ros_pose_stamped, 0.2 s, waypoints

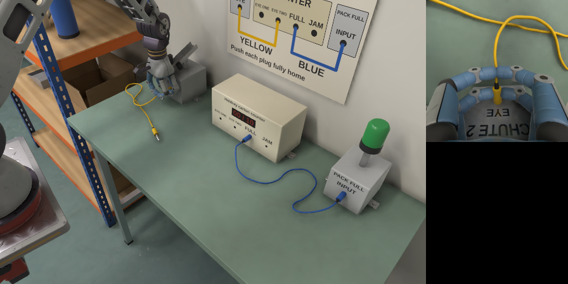R 814 242 35, 0 0 -100, -10 99 0, 0, tips 18 -6 130, 18 4 130, -18 11 129, -18 -12 129. Camera 376 -625 693, 44 59 -68, 79 -61 -1
pose: {position: {x: 0.8144, y: 0.2416, z: 0.0348}, orientation: {x: -0.050, y: 0.999, z: -0.001, w: 0.002}}
gripper: {position: 0.0000}
thumb: {thumb_x: 0.0184, thumb_y: -0.0064, thumb_z: 0.1295}
index: {index_x: 0.0184, index_y: 0.0042, index_z: 0.1303}
middle: {middle_x: -0.0184, middle_y: 0.0114, middle_z: 0.1292}
ring: {ring_x: -0.0184, ring_y: -0.0118, ring_z: 0.1294}

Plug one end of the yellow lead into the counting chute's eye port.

pose: {position: {x: 0.8142, y: 0.2420, z: 0.0428}, orientation: {x: -0.051, y: 0.999, z: -0.001, w: 0.000}}
gripper: {position: 0.0078}
thumb: {thumb_x: 0.0183, thumb_y: -0.0165, thumb_z: 0.1316}
index: {index_x: 0.0184, index_y: 0.0163, index_z: 0.1304}
middle: {middle_x: -0.0184, middle_y: 0.0165, middle_z: 0.1304}
ring: {ring_x: -0.0184, ring_y: -0.0168, ring_z: 0.1305}
